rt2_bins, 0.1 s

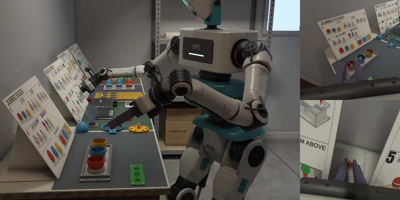R 457 -789 817, 80 -21 -56, -26 -97 0, 20. L 632 224 987, 45 -69 -57, -84 -55 0, 25. Base. Camera 1081 1181 1325, -50 -83 -24, -86 51 1

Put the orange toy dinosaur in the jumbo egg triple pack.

0 128 128 136 128 128 128 220 128 128 128 128 128 128 205 128 128 128
